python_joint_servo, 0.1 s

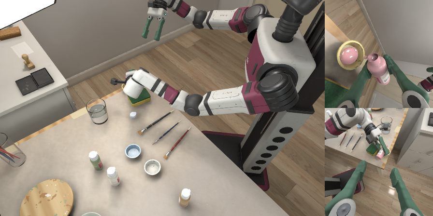R joints 51 40 72 -99 101 -31, 536 -183 212, 22 68 -70, 82 -51 -25, 62. L joints 53 -4 61 54 -74 -136, 609 -62 66, 23 -85 -48, 26 -43 87, 24. Torso joints 628. Camera 381 719 819, 7 -62 -78, -99 -12 1
right.servo_j([0.898, 0.704, 1.250, -1.727, 1.761, -0.543])
right.gripper.move(0.062)
left.servo_j([0.924, -0.063, 1.070, 0.942, -1.295, -2.381])
left.gripper.move(0.024)
torso.move(0.628)

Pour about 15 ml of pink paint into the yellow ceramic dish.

left.gripper.move(0.021)
